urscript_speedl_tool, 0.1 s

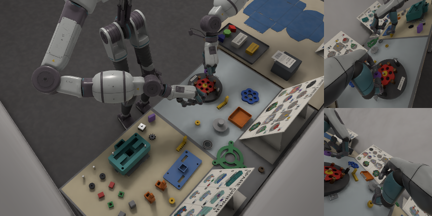R 199 1276 878, 50 86 -6, 86 -50 -11, 17, tips 24 32 133, 26 84 135, 9 55 93. L 276 1302 1102, 2 100 -1, -20 2 98, 9, tips 24 -38 133, 26 -79 135, 9 -55 79. Base. Camera 2249, 2 83 56, 100 -3 0

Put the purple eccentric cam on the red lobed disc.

speedl(in_tool([0.000, 0.000, 0.000, 0.00, 0.00, 0.00]), a=5) # right
rq_move(217) # right
set_thumb([0.000, 0.000, 0.000]) # right
set_index([0.000, 0.000, 0.000]) # right
set_middle([0.000, 0.000, 0.000]) # right
speedl(in_tool([-0.002, -0.073, 0.036, -0.08, -0.03, 1.25]), a=5) # left
rq_move(255) # left
set_thumb([0.000, 0.000, 0.000]) # left
set_index([0.000, 0.000, 0.000]) # left
set_middle([0.000, 0.000, 0.000]) # left
set_base([0.000, 0.000, 0.00])
